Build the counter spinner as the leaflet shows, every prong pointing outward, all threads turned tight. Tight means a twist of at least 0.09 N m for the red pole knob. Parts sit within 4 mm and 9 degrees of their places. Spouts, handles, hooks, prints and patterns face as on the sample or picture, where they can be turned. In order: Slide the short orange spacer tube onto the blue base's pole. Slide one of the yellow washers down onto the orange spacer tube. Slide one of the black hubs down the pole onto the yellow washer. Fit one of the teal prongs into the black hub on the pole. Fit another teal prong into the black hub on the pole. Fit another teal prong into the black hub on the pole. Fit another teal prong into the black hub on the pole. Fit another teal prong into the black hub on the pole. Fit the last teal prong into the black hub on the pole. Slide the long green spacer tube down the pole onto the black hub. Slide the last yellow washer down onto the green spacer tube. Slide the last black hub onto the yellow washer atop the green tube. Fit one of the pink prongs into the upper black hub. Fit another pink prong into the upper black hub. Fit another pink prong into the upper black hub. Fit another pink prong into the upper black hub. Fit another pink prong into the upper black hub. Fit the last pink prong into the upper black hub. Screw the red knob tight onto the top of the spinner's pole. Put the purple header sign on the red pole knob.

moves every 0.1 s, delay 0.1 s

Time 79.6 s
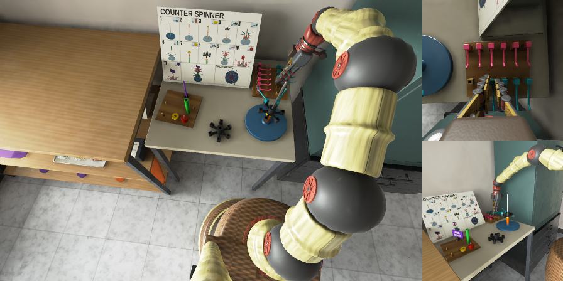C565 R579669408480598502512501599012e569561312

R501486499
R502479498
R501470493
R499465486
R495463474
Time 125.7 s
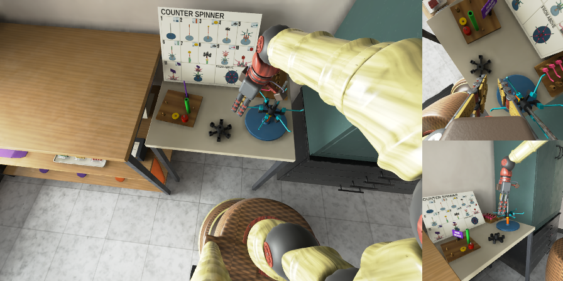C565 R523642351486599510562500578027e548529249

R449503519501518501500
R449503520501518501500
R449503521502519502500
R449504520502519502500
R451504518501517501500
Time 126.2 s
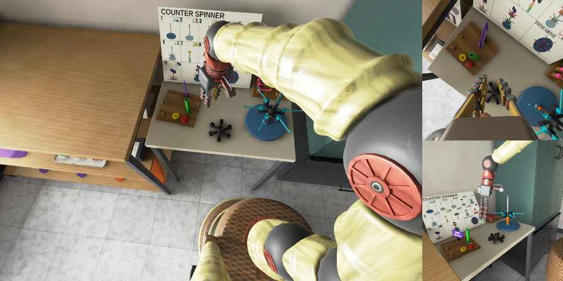C565 R496644362491598517585499552027e541531261

R454504516501515501500
R461505513501510501500
R471504509501505501500
R483502505501502501500
R493500502
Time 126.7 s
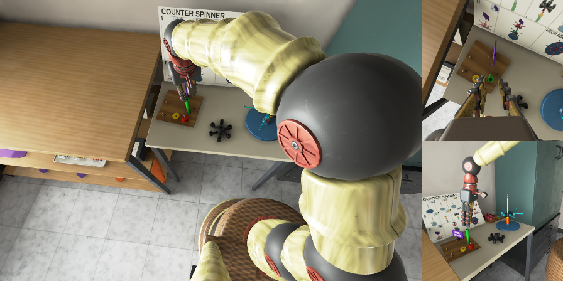C565 R476647368495598519594499535027e530535272

hold
R500499499
hold
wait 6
R501500499
R501502499
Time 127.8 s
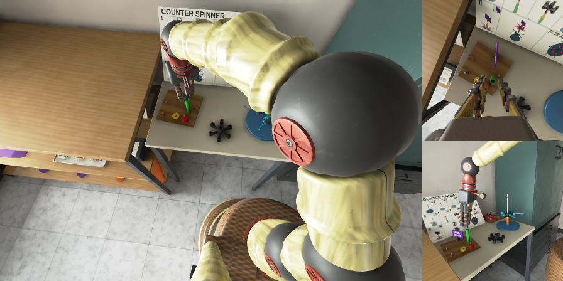C565 R475647369494598519594499534027e529536273

R501507499
R500512499
R500518499
R500520499
R501517499
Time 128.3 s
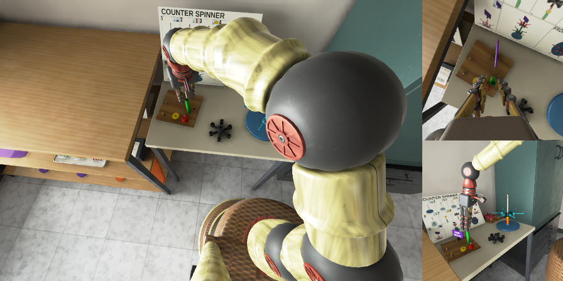C565 R474653369494598519594499534027e527538275

R501512499
R501506499
R501503498
hold
hold
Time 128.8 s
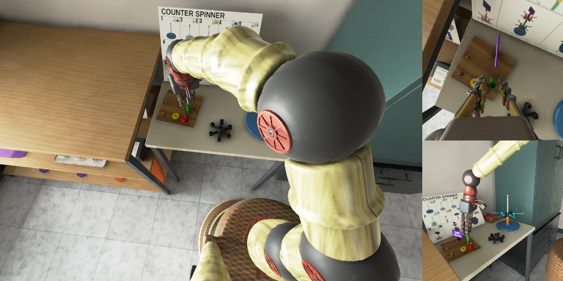C565 R475660369494598519594499534027e526539277

R500498499500500500473
hold
hold
R501498499
hold
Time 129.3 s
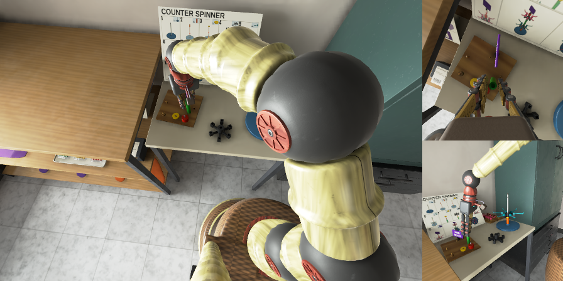C565 R475660369494598519594499534023e526539277

hold
hold
hold
hold
hold
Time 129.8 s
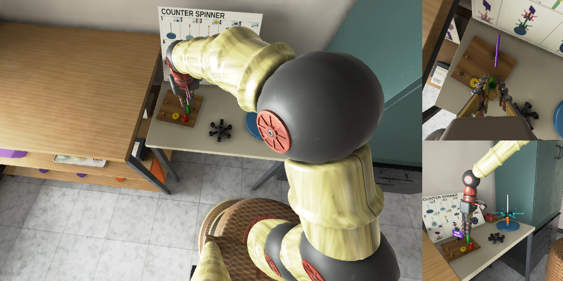C565 R475660369494598519594499534015e526539277

R501496499
R501493499
R501486499
R504478498
R513470497
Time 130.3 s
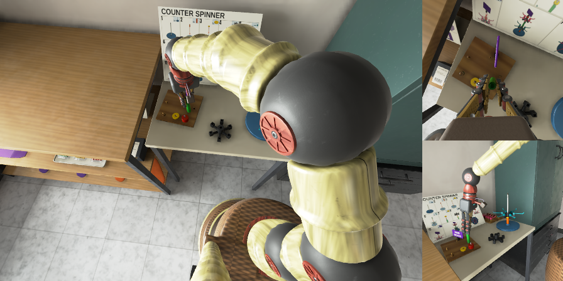C565 R475657369494598519594499534015e527539276

R524465496
R533463494
R539464493500502500500
R541464493500506500500
R541466493499510500500
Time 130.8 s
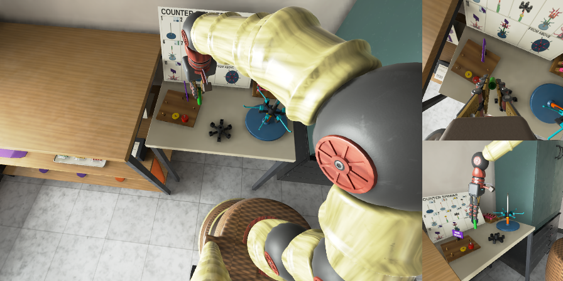C565 R490639367493598520595500532015e536532266

R541466493499512499500
R542467493499513499500
R542466493500513499500
R542466493500513499500
R543466493500513499500
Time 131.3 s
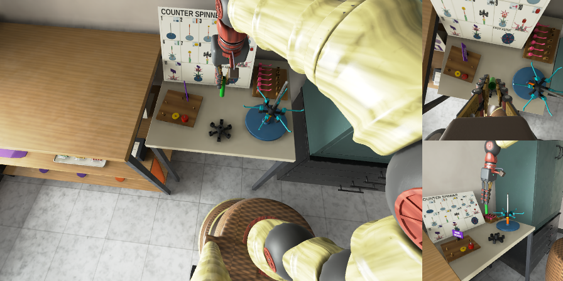C565 R512621364497598520599500511015e544528254

R543468493499513500500
R544468493499511500500
R545469493500508499500
R546471493
R546473493
